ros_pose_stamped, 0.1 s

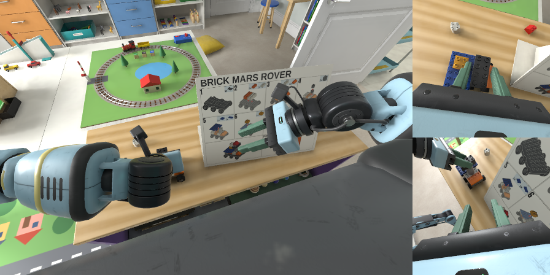R 379 -188 186, 30 67 -68, 91 -42 -1, 41. L 437 31 114, 64 -3 -77, -5 -100 1, 42. Base. Camera 180 -22 546, 54 -17 -82, -30 -95 0
right_pose: {position: {x: 0.3787, y: -0.1876, z: 0.1862}, orientation: {x: -0.773, y: -0.492, z: -0.336, w: 0.219}}
right_gripper: {position: 0.0414}
left_pose: {position: {x: 0.4373, y: 0.0314, z: 0.1136}, orientation: {x: 0.940, y: -0.021, z: 0.340, w: 0.010}}
left_gripper: {position: 0.0416}
base: {forward: 0.0000, left: 0.0000, turn_left: 0.000}

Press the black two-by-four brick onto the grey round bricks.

right_pose: {position: {x: 0.3787, y: -0.1876, z: 0.1854}, orientation: {x: -0.773, y: -0.492, z: -0.335, w: 0.219}}
left_pose: {position: {x: 0.4374, y: 0.0314, z: 0.1264}, orientation: {x: 0.940, y: -0.022, z: 0.339, w: 0.010}}
base: {forward: 0.0001, left: -0.0002, turn_left: 0.000}
